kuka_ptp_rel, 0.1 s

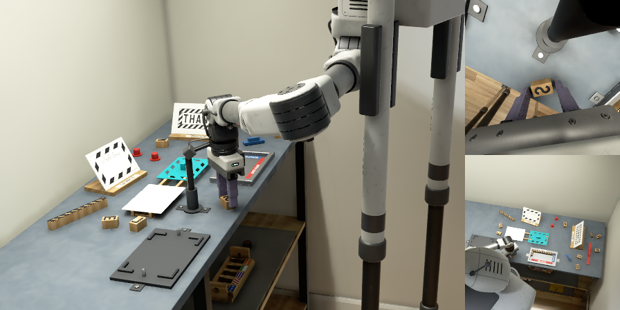R joints -109 89 109 136 104 78 84, 476 216 24, -1 0 -100, 92 -38 -1, 48. Torso joints 670. Base. Camera -486 1203 681, 64 -67 -37, -74 -67 -6

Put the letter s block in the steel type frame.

GRIP(22.7)
